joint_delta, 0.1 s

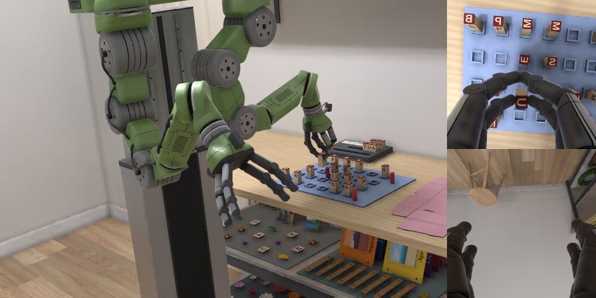R joints 8 -17 49 103 149 111 48, 566 -240 1082, 71 0 -71, 0 100 0, 126, tips 18 -74 147, 18 74 147, -18 74 147, -18 -74 147. L joints 93 -58 64 99 145 107 -122, 61 488 902, -3 29 -96, 100 10 0, 0, tips 18 4 147, 18 -9 146, -18 -15 146, -18 16 146. Torso joints 764. Base. Camera 1406 -957 1518, -76 58 -28, 63 77 -10

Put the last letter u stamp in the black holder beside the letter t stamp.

R500500500500500501500500 L492563525445439555585500t500496499i500505498m500505498r500496498
